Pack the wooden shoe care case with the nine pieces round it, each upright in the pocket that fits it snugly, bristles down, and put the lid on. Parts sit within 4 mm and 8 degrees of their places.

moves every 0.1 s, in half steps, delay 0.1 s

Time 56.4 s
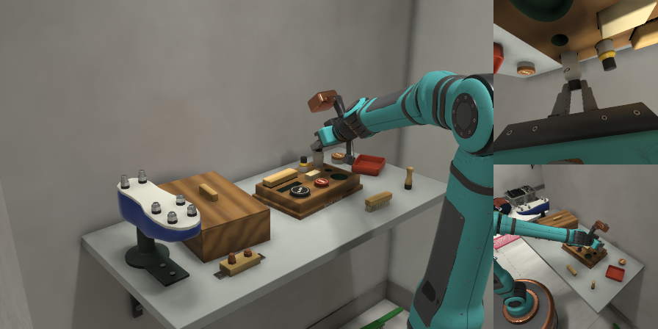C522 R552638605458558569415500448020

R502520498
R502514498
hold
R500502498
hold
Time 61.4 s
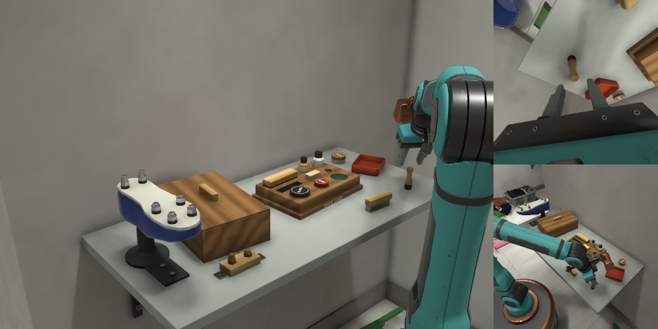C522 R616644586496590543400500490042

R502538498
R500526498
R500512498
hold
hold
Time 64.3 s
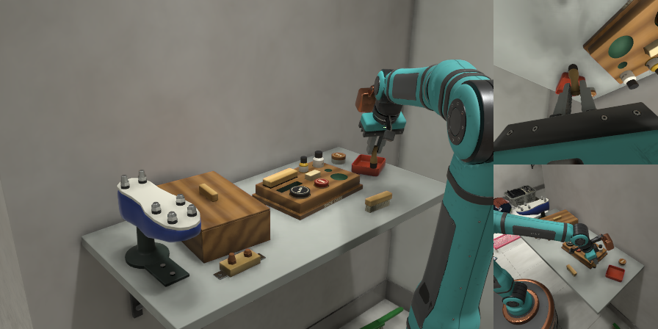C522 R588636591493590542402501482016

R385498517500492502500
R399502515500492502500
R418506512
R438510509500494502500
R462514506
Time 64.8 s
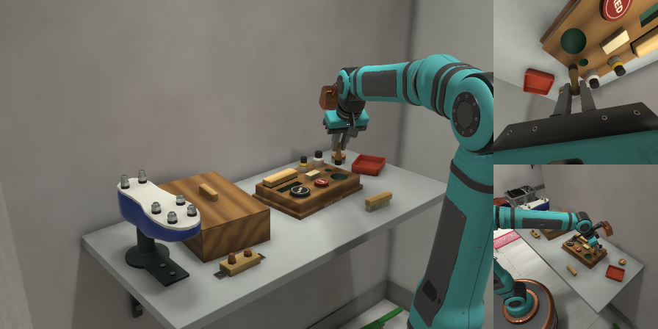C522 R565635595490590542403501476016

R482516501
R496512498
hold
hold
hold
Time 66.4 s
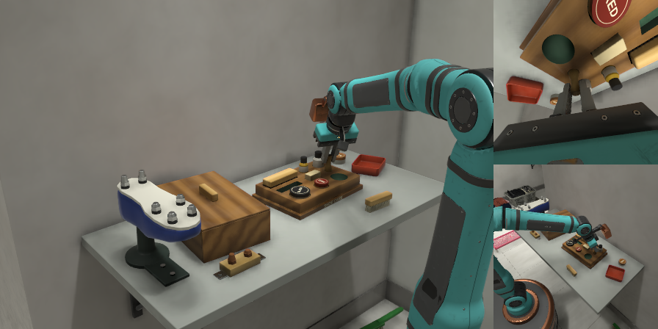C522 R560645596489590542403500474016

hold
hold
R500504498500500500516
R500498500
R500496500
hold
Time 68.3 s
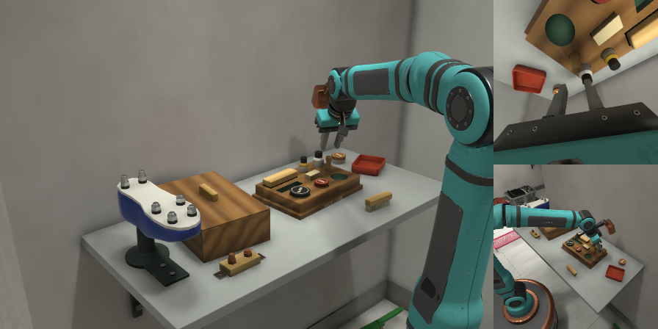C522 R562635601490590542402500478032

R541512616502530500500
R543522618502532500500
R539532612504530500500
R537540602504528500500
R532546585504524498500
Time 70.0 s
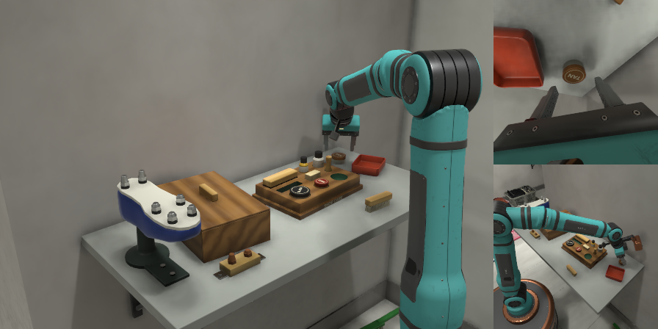C522 R575652638507589545401500514070

R500526498
R500522498
R498516498
hold
hold
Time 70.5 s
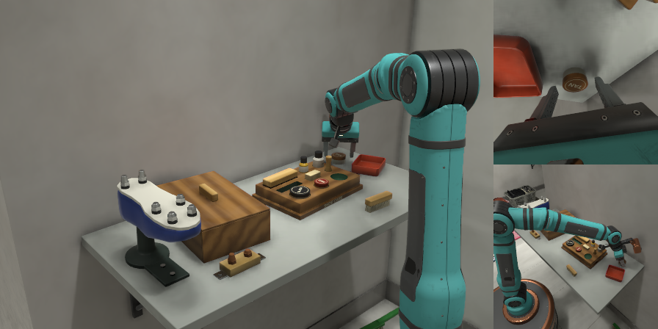C522 R575657638507589545401500514070

R500498498
R500498498500500500460
R500498498500500500460
R500498498500500500460
R500498498500500500490
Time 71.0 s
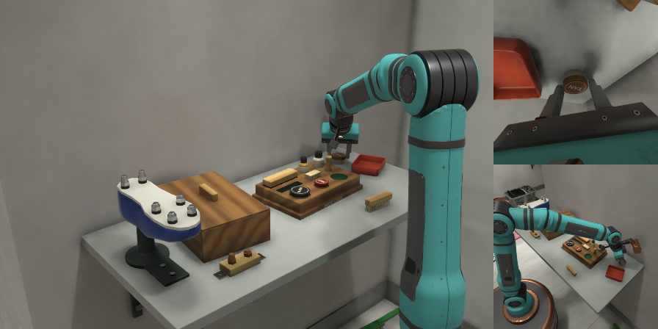C522 R575658638507589545401500514045

R500498498500500500490
R500498498500500500490
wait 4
R500488498
R500474498
R500450498500498500500
R500430494500496500500
R497410478500492500500
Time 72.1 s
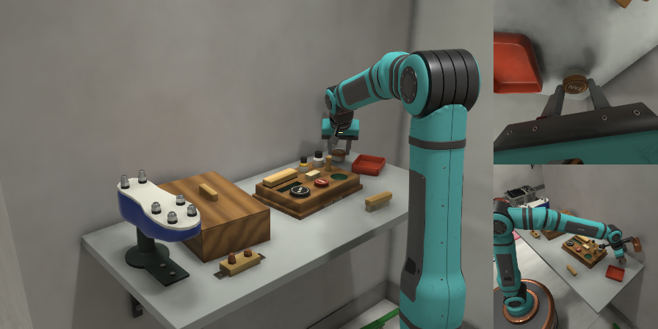C522 R575653638506589545401500514045

R494398458500488500500
R489400428500482500500
R486410405500480500500
R483432385500478500500
R480450373500476500500
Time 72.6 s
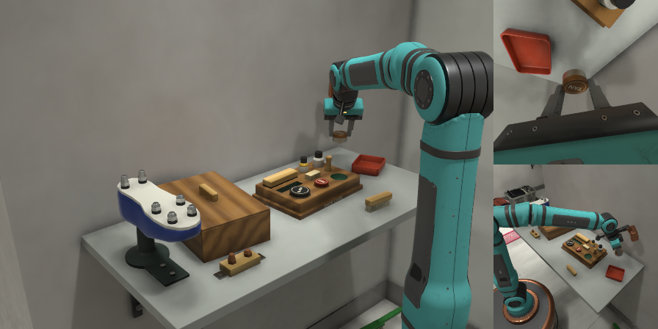C522 R573634626502589545400500503045

R478472365500476500500
R478488361500476500500
R480504363500478502500
R482520371500478502500
R483538389498482502500
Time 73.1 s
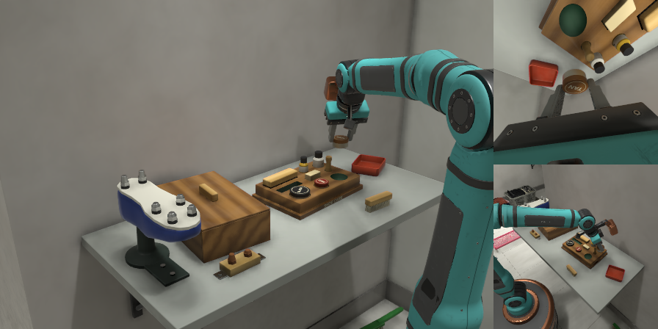C522 R568630598494589546401500486045

R486552413498484500500
R491560444
R497558472
R500546490500498500500
R500532498
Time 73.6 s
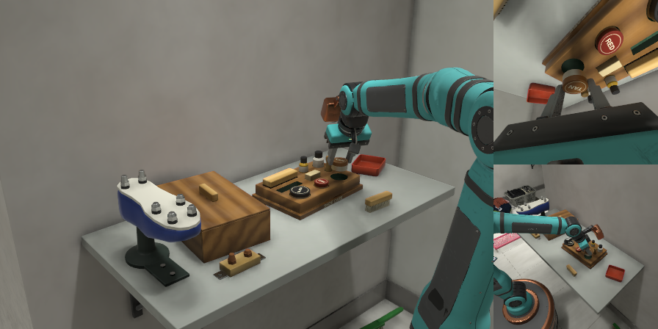C522 R566642583490589544403500477045

R502516498
R502508498
hold
hold
hold
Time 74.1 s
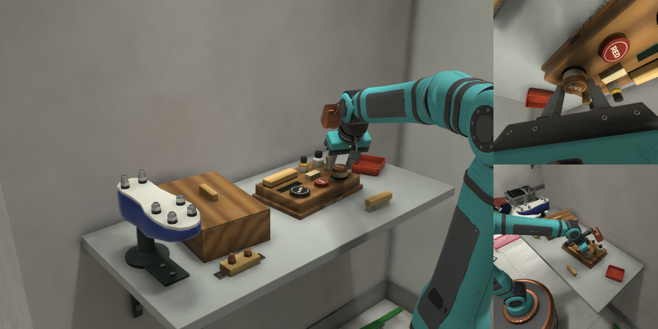C522 R566645583490589544403500477045

R500500498
R500504498
R500512498
R500518498
R500524498
R502528498
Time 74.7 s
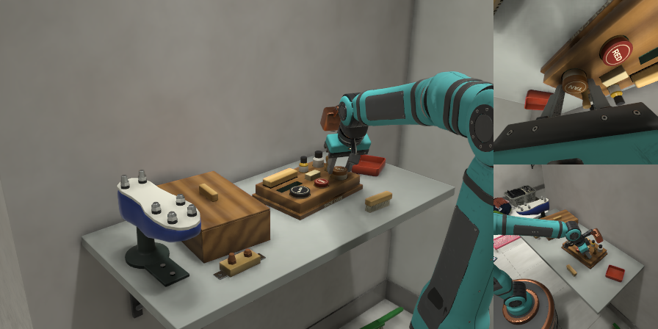C522 R566648583490589545403500477045

R502522498
R500514498
hold
hold
R500504498498500500515
R500498498
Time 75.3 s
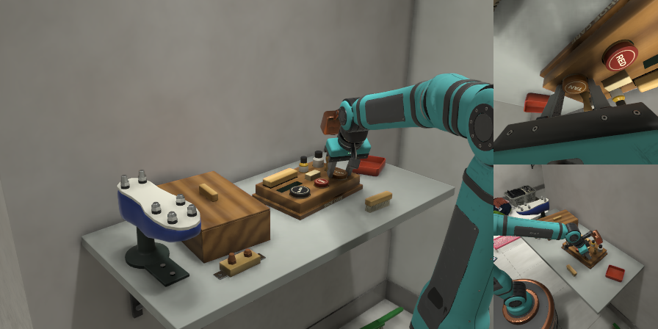C522 R566650583490589545403500477047

R500494500
hold
hold
hold
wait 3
R500488498
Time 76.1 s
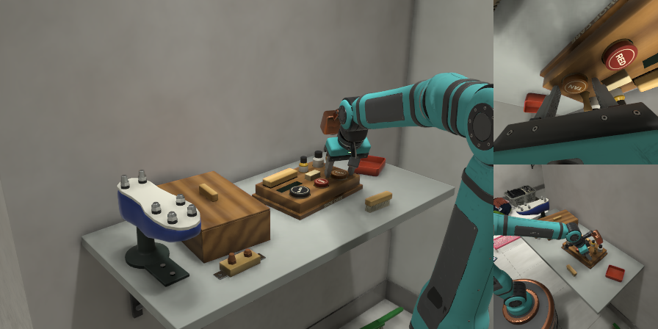C522 R566650583490589544403500477060

R502478496
R511466483500494500500
R525462469500488500500
R545466444498480500500
R561476427496474498540
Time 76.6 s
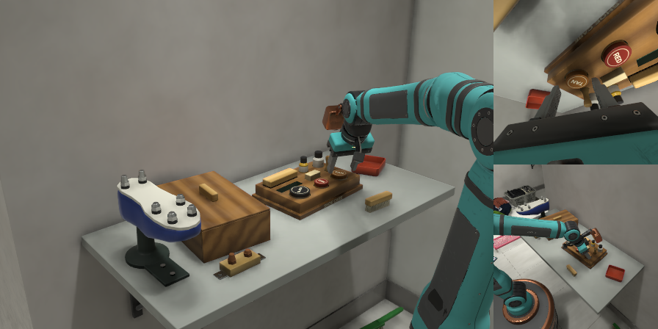C522 R568645581488589544404500473060

R572490413494468498540
R574500411494466498540
R568508415496468498523
R559516425496472496500
R545522442496478496500
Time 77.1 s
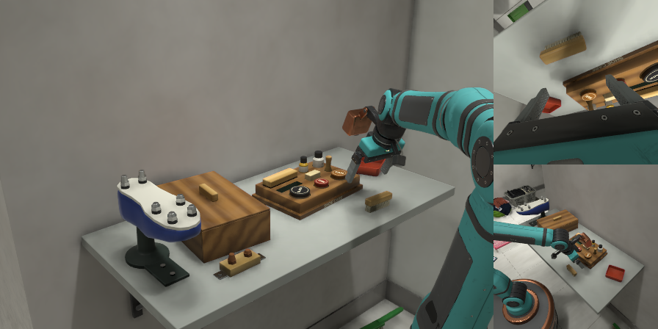C522 R582644563479591537412500452108

R534526460496484498500
R521522477498490498500
R509516488
hold
hold
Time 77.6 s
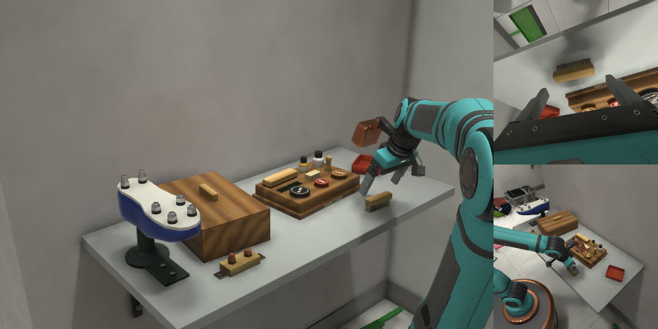C522 R588648556477591534417500444108

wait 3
R502500500
R502500502
hold
R502498500
hold
hold
R500510500
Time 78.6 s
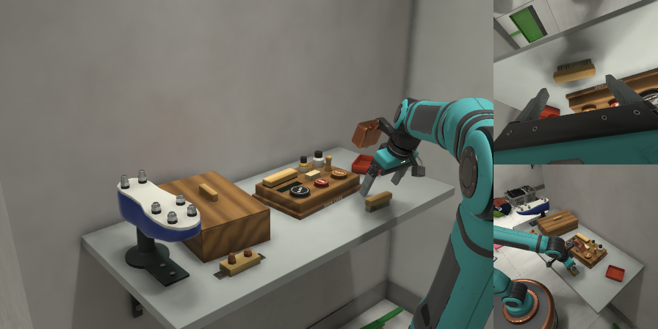C522 R588649557478592533417500444108

R500524500
R502534500500498500500
R502536498
R502530498
R500522498
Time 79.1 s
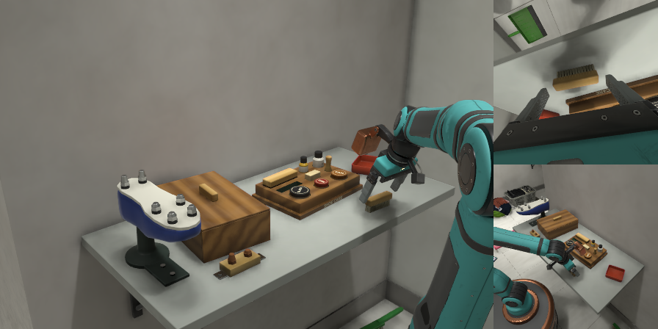C522 R588654557477592533418500443108

R500512500
hold
hold
R500498498500500502460
R500498498500500502460
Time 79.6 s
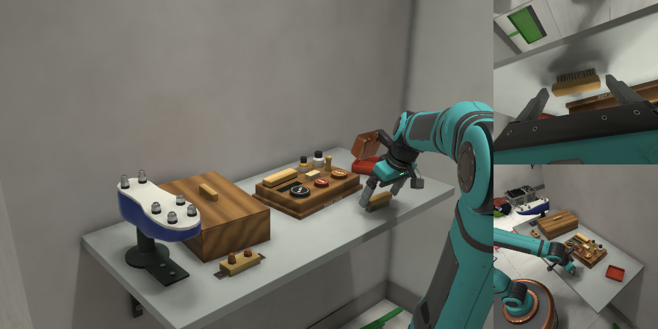C522 R588657557477592533418500443108

R502498498500500500460
R502498498500500500460
R502498498500500500490
R500500498500500500490
R500500500500500500490
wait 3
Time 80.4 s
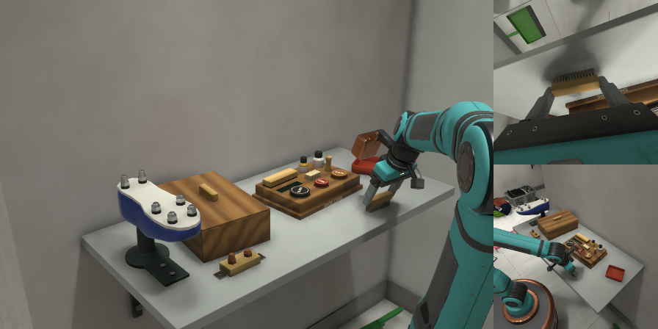C522 R588657557477591533418500443083

hold
R502488498
R500476498
R492454500
R478436503500498500500
R450424508500494500500
R423424514500492500500
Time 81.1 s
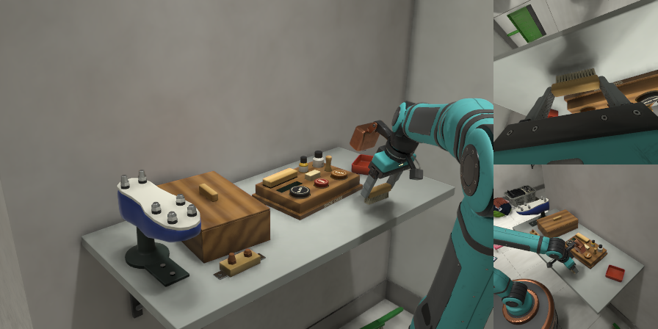C522 R586649557477592533418500443083

R395436519500490500500
R377448522500490502500
R367464522500490502500
R361478524500490502500
R361488524500490502500
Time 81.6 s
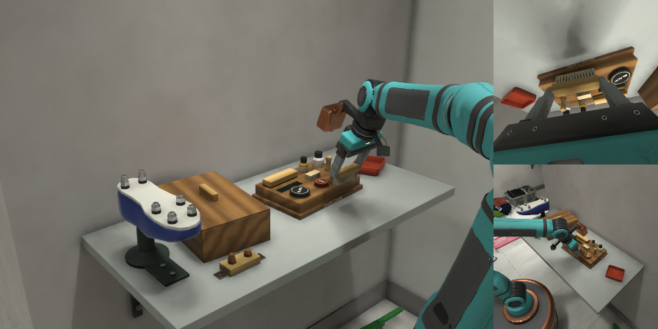C522 R563638561476592531422500437083

R363498524500490502500
R373506522500492502500
R387514519500492502500
R411522514
R434528509500496502500
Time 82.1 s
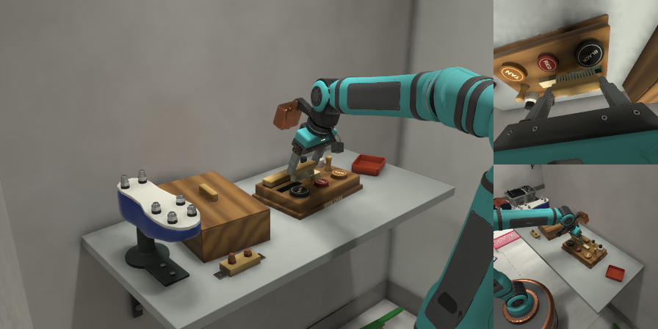C522 R536638566474592529426500433083

R462528504
R482524501502498502500
R496516500
hold
R502502500
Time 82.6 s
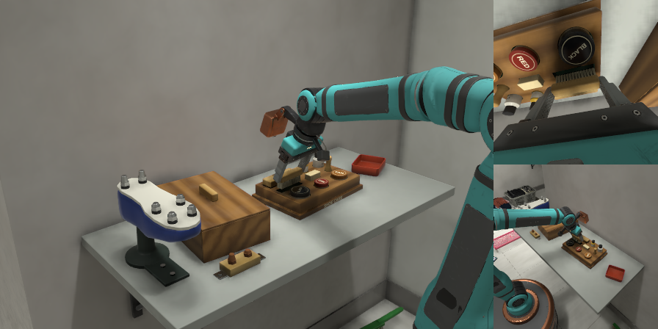C522 R529644568472591530427500431083

hold
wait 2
R500502496
R500506496
R502512496
R502518498
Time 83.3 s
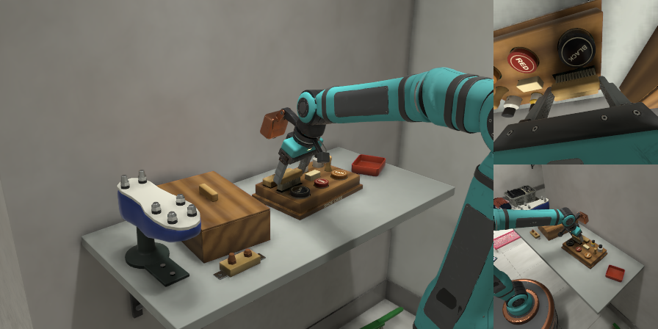C522 R529645567472591530427500431083

R502528498
R500536498
R502532498
R502524498
hold
